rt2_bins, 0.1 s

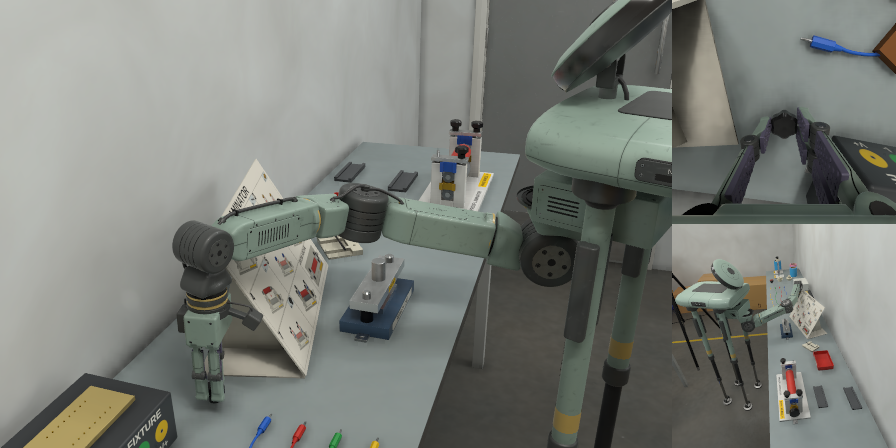R 541 569 48, 2 3 -100, -53 85 1, 32. Base. Camera -208 1134 735, 59 -70 -41, -77 -64 -3

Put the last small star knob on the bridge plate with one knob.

0 121 121 144 139 121 134 203 128 128 128
